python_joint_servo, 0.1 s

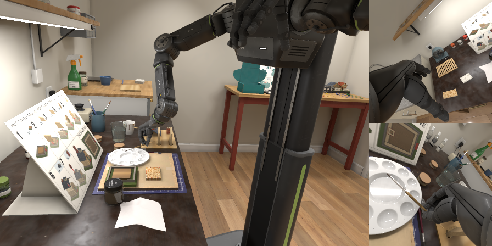R joints 62 38 -127 94 27 -74 151, 406 -272 50, -1 0 -100, 55 -84 0, 2, tips 13 32 105, 20 47 105, 6 46 106, -8 34 53, -18 34 48. L joints -58 81 78 131 79 -77 33, 398 375 486, 0 0 -100, -100 0 0, 81, tips 13 10 103, 18 -89 104, 3 -90 105, -11 -90 102, -24 -88 86. Torso joints 885. Base. Camera 667 704 478, -39 -87 -31, -92 39 7
right.servo_j([1.090, 0.658, -2.211, 1.647, 0.479, -1.297, 2.639])
right.gripper.move(0.002)
right.move_thumb(0.013, 0.032, 0.105)
right.move_index(0.020, 0.047, 0.105)
right.move_middle(0.006, 0.046, 0.106)
right.move_ring(-0.008, 0.034, 0.053)
right.move_little(-0.018, 0.034, 0.048)
left.servo_j([-1.010, 1.410, 1.360, 2.294, 1.385, -1.342, 0.582])
left.gripper.move(0.081)
left.move_thumb(0.013, 0.010, 0.103)
left.move_index(0.018, -0.089, 0.104)
left.move_middle(0.003, -0.090, 0.105)
left.move_ring(-0.011, -0.090, 0.102)
left.move_little(-0.024, -0.088, 0.086)
torso.move(0.885)
base.move(0.000, 0.000, 0.000)

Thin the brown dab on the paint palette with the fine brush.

right.servo_j([1.090, 0.721, -2.207, 1.676, 0.266, -1.160, 2.404])
right.gripper.move(0.000)
right.move_thumb(0.013, 0.035, 0.104)
right.move_index(0.019, 0.046, 0.106)
right.move_middle(0.005, 0.044, 0.105)
right.move_ring(-0.009, 0.034, 0.054)
left.servo_j([-1.011, 1.410, 1.359, 2.294, 1.382, -1.340, 0.583])
torso.move(0.886)
